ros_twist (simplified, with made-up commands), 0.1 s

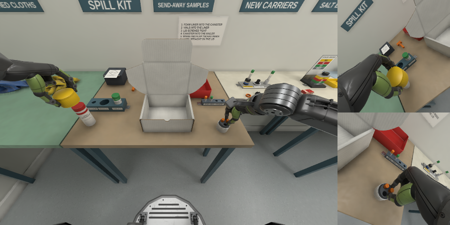R 426 -257 879, 0 0 -100, 100 -1 0, 8, tips 16 30 125, 16 60 125, 7 45 62, -10 43 56, -22 42 51. L 398 335 1030, 10 -2 -99, -98 16 -11, 50, tips 15 -14 124, 24 -80 125, 6 -78 125, -10 -43 56, -22 -42 51. Base. Head 0 46. Camera 101 0 1259, 69 0 -72, 0 -100 0

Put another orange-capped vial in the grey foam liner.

right_twist: {linear: {x: 0.000, y: 0.000, z: 0.000}, angular: {x: 0.00, y: 0.00, z: 0.00}}
right_gripper: {position: 0.009}
right_thumb: {thumb_x: 0.000, thumb_y: 0.000, thumb_z: 0.000}
right_index: {index_x: 0.000, index_y: 0.000, index_z: 0.000}
right_middle: {middle_x: 0.000, middle_y: 0.000, middle_z: 0.000}
right_ring: {ring_x: 0.000, ring_y: 0.000, ring_z: 0.000}
right_little: {little_x: 0.000, little_y: 0.000, little_z: 0.000}
left_twist: {linear: {x: 0.000, y: 0.000, z: 0.000}, angular: {x: 0.00, y: 0.00, z: 0.00}}
left_gripper: {position: 0.035}
left_thumb: {thumb_x: 0.000, thumb_y: 0.000, thumb_z: 0.000}
left_index: {index_x: 0.000, index_y: 0.000, index_z: 0.000}
left_middle: {middle_x: 0.000, middle_y: 0.000, middle_z: 0.000}
left_ring: {ring_x: 0.000, ring_y: 0.000, ring_z: 0.000}
left_little: {little_x: 0.000, little_y: 0.000, little_z: 0.000}
cmd_vel: {linear: {x: 0.000, y: 0.000}, angular: {z: 0.00}}
head: {pan: 0.00, tilt: 0.00}
